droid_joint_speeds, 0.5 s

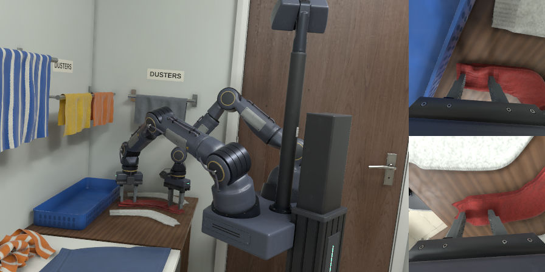R joints -31 66 -8 87 -16 38 -58, 476 28 26, 0 1 -100, 99 13 1, 46. L joints -3 74 -2 49 -22 60 -14, 648 151 25, 0 0 -100, -47 -88 0, 46. Torso joints 539. Base. Camera -678 1130 552, 67 -73 -13, -73 -68 8

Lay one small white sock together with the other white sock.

[0.05, -0.04, -0.10, -0.14, -0.07, 0.22, -0.05, 0.59, -0.07, 0.03, 0.08, -0.11, 0.03, -0.19, -0.01, 0.58, 0.000, 0.000, 0.000, 0.000]
